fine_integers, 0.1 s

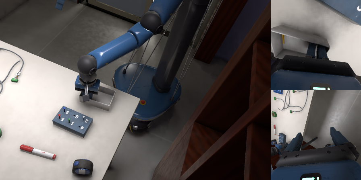R 612 -19 202, 41 28 -87, -10 -93 -35, 94. L 545 418 17, -3 -5 -100, 91 -41 0, 12. Camera 655 1027 884, -30 -55 -78, -95 28 17
61171,-1926,20176,-27432,2457,-5702,9400,54517,41776,1700,26111,16977,-756,1200

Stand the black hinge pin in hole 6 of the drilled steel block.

61175,-1939,20172,-27429,2458,-5704,9400,54522,41768,1667,26108,16984,-746,900
